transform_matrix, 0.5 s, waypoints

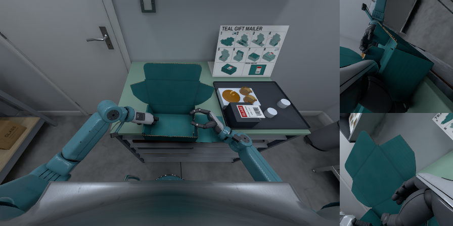R 401 -108 83, 3 100 -6, 99 -2 15, 34, tips 21 26 124, 21 75 125, 6 75 125. L 420 111 20, 37 -1 -93, -1 100 -1, 25, tips 16 -28 124, 20 -69 125, 4 -69 125. Base. Head 0 56. Camera 128 0 541, 56 0 -83, 0 -100 0
right matrix: -0.152 0.988 0.030 0.401 0.060 -0.021 0.998 -0.108 0.986 0.154 -0.057 0.083; gripper: 0.034; thumb: 0.021 0.026 0.124; index: 0.021 0.075 0.125; middle: 0.006 0.075 0.125
left matrix: -0.928 -0.006 0.372 0.420 -0.009 1.000 -0.006 0.111 -0.372 -0.009 -0.928 0.020; gripper: 0.025; thumb: 0.016 -0.028 0.124; index: 0.020 -0.069 0.125; middle: 0.004 -0.069 0.125
base: 0.000 0.000 0.000
head: 0.001 0.980

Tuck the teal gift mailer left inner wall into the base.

right matrix: -0.132 0.991 0.026 0.399 0.054 -0.020 0.998 -0.108 0.990 0.133 -0.051 0.073; gripper: 0.042; thumb: 0.015 0.019 0.124; middle: 0.005 0.075 0.125
left matrix: -0.930 -0.028 0.366 0.420 -0.050 0.998 -0.050 0.117 -0.364 -0.064 -0.929 0.016; gripper: 0.000; thumb: 0.019 -0.060 0.112; index: 0.020 -0.045 0.117; middle: 0.004 -0.056 0.121
head: 0.004 0.978
